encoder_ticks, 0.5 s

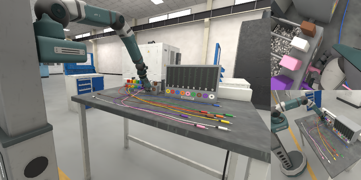R joints 4 74 69 14 105, 754 -16 45, 49 55 -68, 0 -77 -63, 3, tips 16 36 106, 18 62 108, 6 45 63. Torso joints 820. Base. Camera -202 -573 260, 81 56 -20, 57 -82 0
2091,2888,2832,2209,3239,3,16,36,106,18,62,108,6,45,63,820,0,0,2048

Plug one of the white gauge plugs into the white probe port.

2090,2887,2836,2208,3238,12,18,29,106,17,66,108,6,44,73,820,0,0,2048
